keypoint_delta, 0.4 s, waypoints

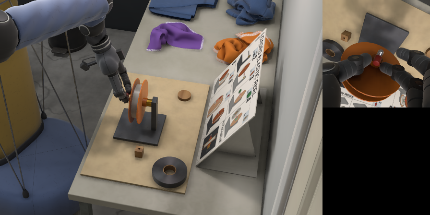R -100 1157 1247, 33 94 -11, -9 15 98, 29, tips 0 -20 175, 15 46 178, -15 17 176. Base. Camera 2097, 1 70 72, 100 -1 0

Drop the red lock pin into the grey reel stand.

R500500500501498487499502513t500491502i500500500m500509502 B500500500
